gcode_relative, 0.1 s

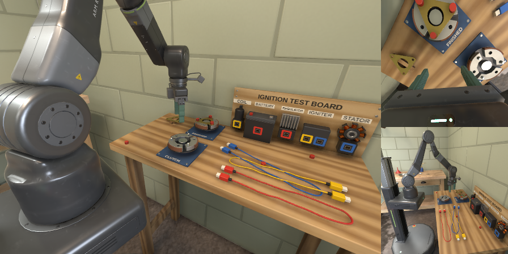R 493 113 89, 0 0 -100, -53 -85 0, 82. Camera 39 -382 354, 66 62 -43, 69 -72 1

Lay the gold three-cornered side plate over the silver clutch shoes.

G91 G1 X13.4 Y19.2 Z-0.2 A-0.1 B0.1 C2.7 S92.2
